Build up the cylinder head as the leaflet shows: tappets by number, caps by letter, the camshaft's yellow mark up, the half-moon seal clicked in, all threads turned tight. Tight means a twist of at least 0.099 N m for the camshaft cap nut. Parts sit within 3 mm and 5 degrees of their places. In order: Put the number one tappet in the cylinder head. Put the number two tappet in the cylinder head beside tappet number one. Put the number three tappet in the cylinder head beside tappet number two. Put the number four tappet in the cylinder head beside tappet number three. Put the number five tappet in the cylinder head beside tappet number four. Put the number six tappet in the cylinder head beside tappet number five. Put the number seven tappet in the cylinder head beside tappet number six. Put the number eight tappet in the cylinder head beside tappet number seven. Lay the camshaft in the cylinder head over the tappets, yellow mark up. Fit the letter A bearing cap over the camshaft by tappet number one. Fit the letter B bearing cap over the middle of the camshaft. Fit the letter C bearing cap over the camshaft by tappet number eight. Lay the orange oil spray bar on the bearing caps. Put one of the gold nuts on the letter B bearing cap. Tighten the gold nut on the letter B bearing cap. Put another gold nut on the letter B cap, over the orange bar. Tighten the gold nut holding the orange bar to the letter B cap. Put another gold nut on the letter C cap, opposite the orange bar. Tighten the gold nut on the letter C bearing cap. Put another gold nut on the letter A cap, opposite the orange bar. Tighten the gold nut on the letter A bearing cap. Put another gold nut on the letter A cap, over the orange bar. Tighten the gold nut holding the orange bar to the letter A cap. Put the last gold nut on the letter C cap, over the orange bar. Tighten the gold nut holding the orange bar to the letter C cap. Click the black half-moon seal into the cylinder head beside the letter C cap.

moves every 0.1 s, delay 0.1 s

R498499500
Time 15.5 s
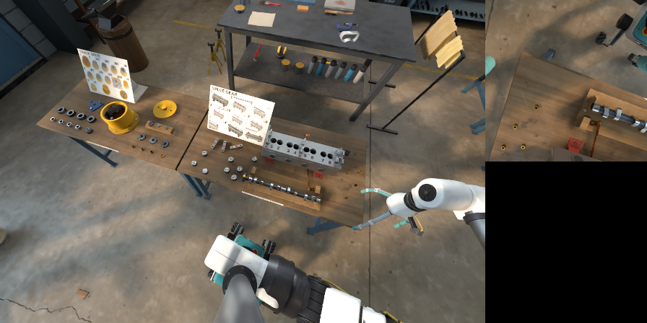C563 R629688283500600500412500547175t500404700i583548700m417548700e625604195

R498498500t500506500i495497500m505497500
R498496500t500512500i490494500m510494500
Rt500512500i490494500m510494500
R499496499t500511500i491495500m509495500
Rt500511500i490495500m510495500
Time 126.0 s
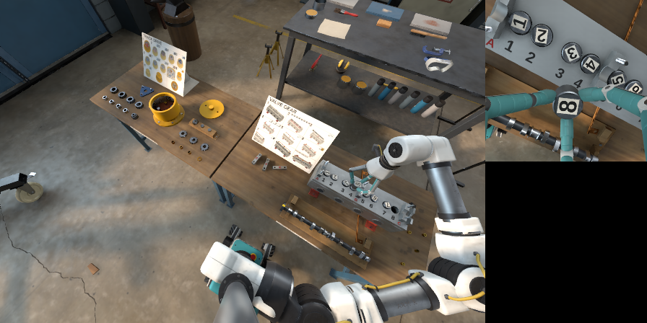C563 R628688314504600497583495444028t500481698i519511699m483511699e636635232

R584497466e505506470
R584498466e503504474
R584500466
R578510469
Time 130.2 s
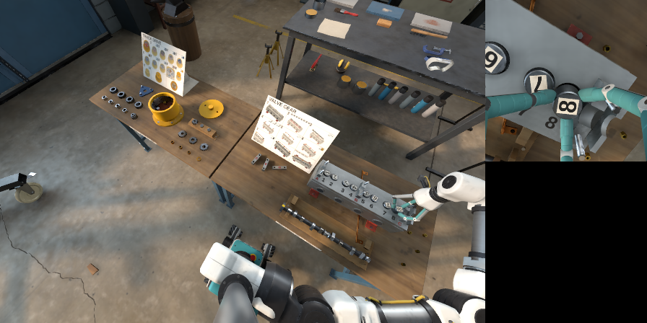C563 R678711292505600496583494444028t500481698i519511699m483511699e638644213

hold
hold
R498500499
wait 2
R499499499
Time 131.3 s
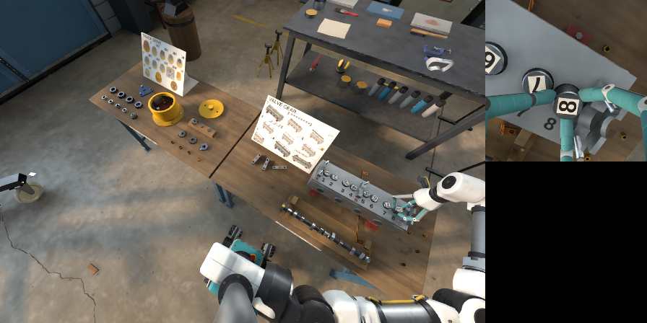C563 R678711292505600496583494444028t500481698i519511699m483511699e638645213

R499502499
hold
R498500499
hold
hold
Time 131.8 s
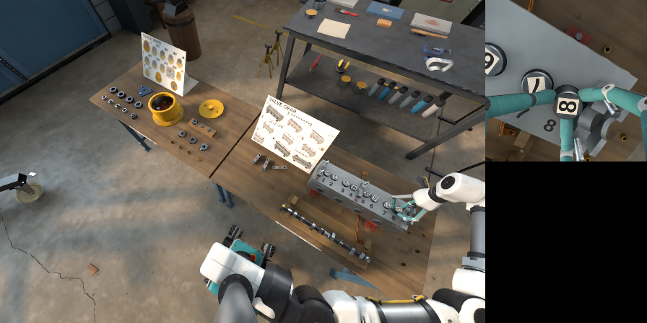C563 R678712292505600496583494444028t500481698i519511699m483511699e638645213

Rt500513496i480488492m520490492
Rt500501500i498499500m502499500
Rt500499500i501500500m499500500
Rt500498500i501501500m499501500
Rt500498500i501501500m499501500
Rt500498500
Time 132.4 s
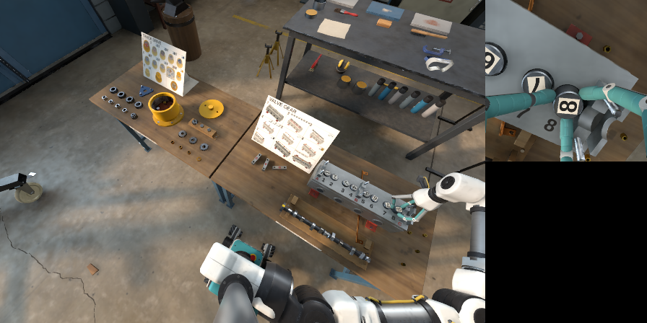C563 R678712292505600496583494444031t500480698i521512699m481512699e638645213

R499495500i500501500m499501500
R498485500t500497501
R498473500
R497462501
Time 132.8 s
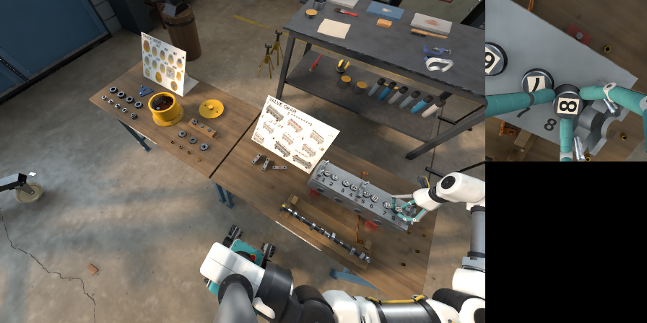C563 R678711292505600496583494444034t500478698i521512699m480512699e638645213

R496463501t500499500m499500500e499486504
R497475501m498500500
Rt500499500i501500500
R498496499t500499501
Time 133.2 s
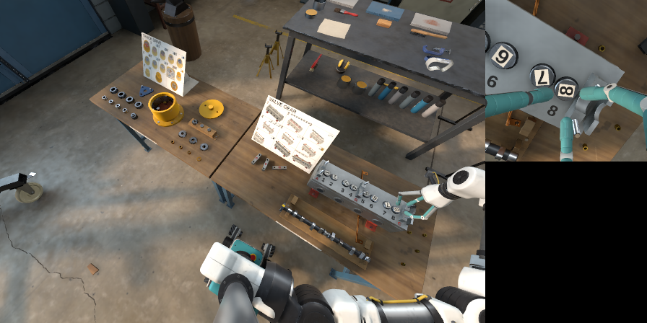C563 R678701293505600497583494444036t500476699i521513699m479512699e638641215

hold
hold
R496484499t500497500i502501500m498501500
R490474497501501500500t500492500i507504500m493504500
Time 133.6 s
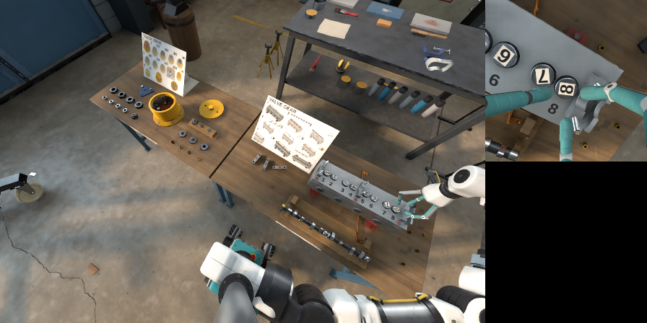C563 R678701293505600496583494444038t500475700i522513699m478513699e638641215

R469475492501503500500t500487500i511506500m489507500
R446488485501506500500t500484500i514508500m486508500
R427504480501512500500t500483500i515509500m485509500
R418514478501517501500t500483500i516509500m484509500
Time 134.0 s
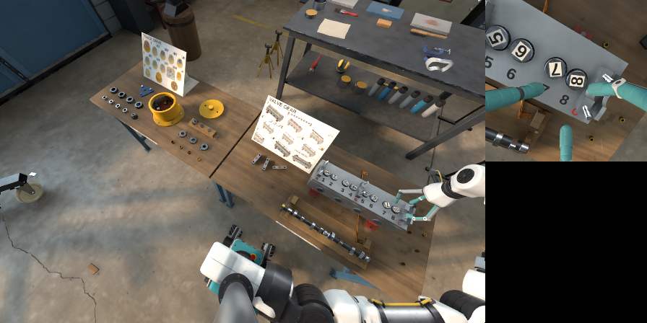C563 R670695291505600497581494442063t500462700i532519699m468519700e637640211

R416523478501522502500t500483500i516509500m484509500
R416528478502525502500t500483500i515509500m484509500
R417533478502527503500t500483500i515509500m485509500
R417535478502528503500t500485500i514508500m486508500
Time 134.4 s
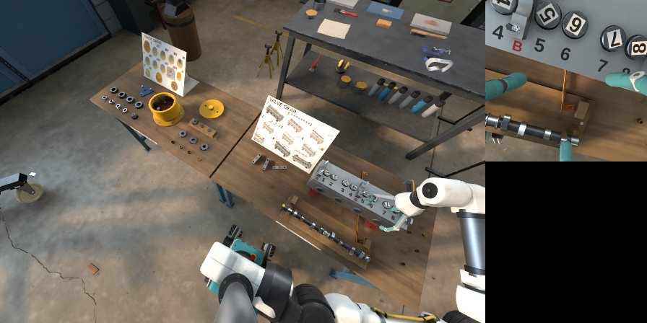C563 R645701285505600498567495426109t500439700i552530700m448530700e637644200

R417536478502528503500
R418537479502527503500e499506486
R420537479501524503500
R425536480501520503500
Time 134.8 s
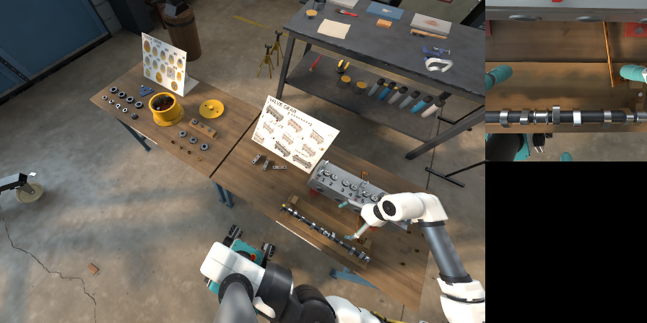C563 R618713279503600500541498409139t500424700i566538700m434538700e636648194

R441536484501514502500
R460535489501508502500
R479525494
R490514497
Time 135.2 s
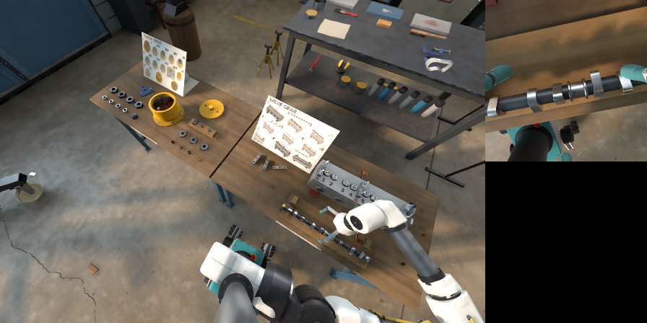C563 R598725274501600501524500403139t500424700i566538700m434538700e637649195

hold
hold
R499499500
hold
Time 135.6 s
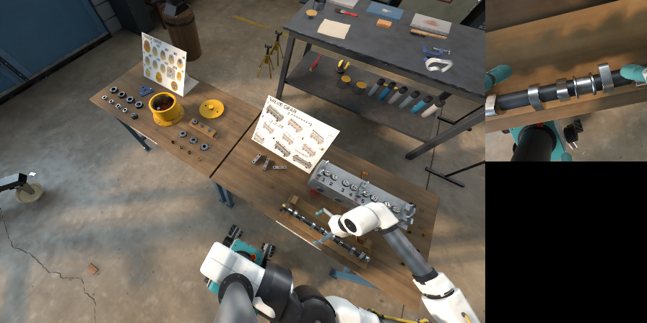C563 R595728273500600501523501403139t500424700i566538700m434538700e637650195

hold
hold
R499499500
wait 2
R500512500
R500524500499501500500
R500532500
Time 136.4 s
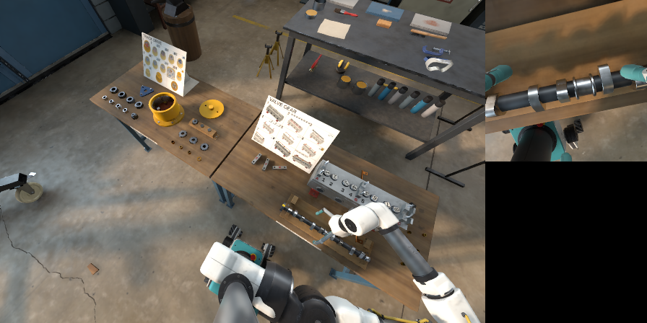C563 R596729273500600501523501403139t500424700i566538700m434538700e637650195

R500531500
R499521500
hold
R498503499
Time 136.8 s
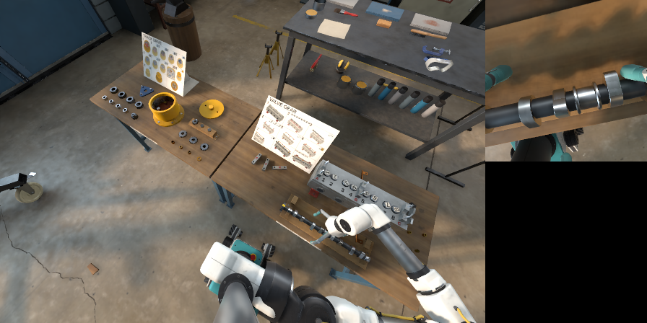C563 R596739273500600500522500402139t500424700i566538700m434538700e637653197

hold
hold
Rt500502500i498499500m502499500
Rt500504500i496498500m503498500
Rm503498500
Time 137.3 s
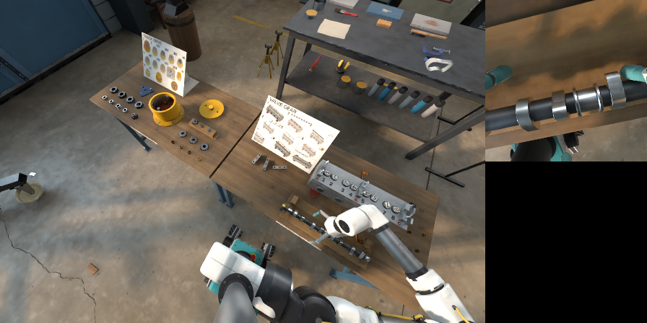C563 R596740273500600500522500402138t500425700i565538700m435538700e637653197

Rt500504500i496498500m504498500
Rt500504500i496498500m504498500
Rt500504500i496498500m504498500
Rt500504500i496497500m504498500
Rt500504500i501500500m504498500
Rt500504500i501500500m504498500
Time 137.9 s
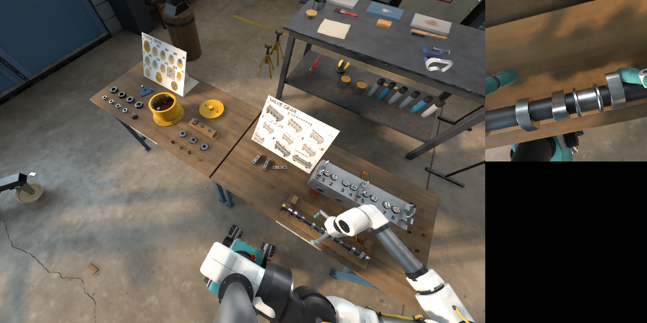C563 R596740273500600500522500402123t500434700i560535699m442534700e637653197

Rt500504500m504498500
Rt500504500m504498500
Rt500504500m504497500
Rt500504500m504497500
Rt500504500m504497500
Rt500504500m504498500
